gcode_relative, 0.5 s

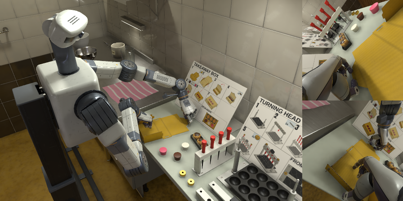R 387 92 19, -9 0 -100, 100 -1 -9, 50, tips 15 2 125, 15 90 125, 6 44 74, -9 40 66, -21 40 59. L 649 21 0, 14 -3 -99, 21 98 0, 9, tips 17 -30 106, 18 -64 107, 6 -44 65, -10 -40 58, -21 -40 53. Base. Camera -112 -909 953, 41 73 -55, 85 -52 -6

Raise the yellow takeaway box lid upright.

T1 G91 G1 X0.0 Y0.0 Z0.0 A0.0 B0.0 C0.0 S47.4
T2 G91 G1 X-6.5 Y2.5 Z46.7 A-1.9 B-10.4 C0.0 S0.0
T2 M100 (thumb) 0.9 -2.3 -0.4
T2 M100 (index) -0.3 1.2 -0.3
T2 M100 (middle) 0.0 -1.0 -0.8
T2 M100 (ring) -0.9 -0.7 -0.3
T2 M100 (little) -0.3 -0.8 -1.0
